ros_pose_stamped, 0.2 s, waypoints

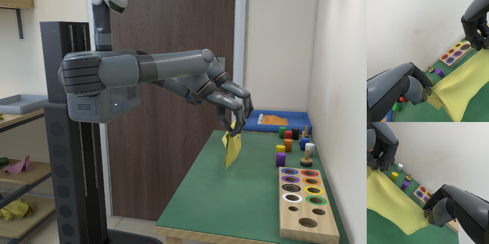R 557 -115 918, 12 1 -99, 98 13 12, 0, tips 17 46 120, 24 56 125, 6 56 124, -13 51 121. L 552 70 917, 10 0 -99, -99 3 -10, 0, tips 16 -48 120, 25 -59 124, 6 -58 124, -13 -53 121. Base. Camera 741 -1118 1220, -31 91 -26, 95 32 -1
right_pose: {position: {x: 0.5568, y: -0.1146, z: 0.9177}, orientation: {x: 0.658, y: 0.751, z: 0.042, w: 0.041}}
right_gripper: {position: 0.0000}
right_thumb: {thumb_x: 0.0165, thumb_y: 0.0461, thumb_z: 0.1203}
right_index: {index_x: 0.0243, index_y: 0.0564, index_z: 0.1247}
right_middle: {middle_x: 0.0056, middle_y: 0.0562, middle_z: 0.1235}
right_ring: {ring_x: -0.0129, ring_y: 0.0507, ring_z: 0.1210}
left_pose: {position: {x: 0.5523, y: 0.0695, z: 0.9174}, orientation: {x: -0.697, y: 0.716, z: -0.037, w: 0.036}}
left_gripper: {position: 0.0000}
left_thumb: {thumb_x: 0.0164, thumb_y: -0.0475, thumb_z: 0.1198}
left_index: {index_x: 0.0245, index_y: -0.0585, index_z: 0.1242}
left_middle: {middle_x: 0.0056, middle_y: -0.0584, middle_z: 0.1237}
left_ring: {ring_x: -0.0131, ring_y: -0.0532, ring_z: 0.1210}
base: {forward: 0.0000, left: 0.0000, turn_left: 0.000}

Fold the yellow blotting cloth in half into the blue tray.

right_pose: {position: {x: 0.5570, y: -0.1145, z: 0.9393}, orientation: {x: 0.658, y: 0.750, z: 0.045, w: 0.043}}
right_thumb: {thumb_x: 0.0227, thumb_y: 0.0761, thumb_z: 0.1021}
right_index: {index_x: 0.0224, index_y: 0.0328, index_z: 0.1134}
right_middle: {middle_x: 0.0056, middle_y: 0.0455, middle_z: 0.1183}
right_ring: {ring_x: -0.0130, ring_y: 0.0506, ring_z: 0.1211}
left_pose: {position: {x: 0.5524, y: 0.0695, z: 0.9391}, orientation: {x: -0.696, y: 0.716, z: -0.039, w: 0.040}}
left_thumb: {thumb_x: 0.0225, thumb_y: -0.0754, thumb_z: 0.1027}
left_index: {index_x: 0.0225, index_y: -0.0362, index_z: 0.1137}
left_middle: {middle_x: 0.0056, middle_y: -0.0474, middle_z: 0.1186}
left_ring: {ring_x: -0.0132, ring_y: -0.0532, ring_z: 0.1210}
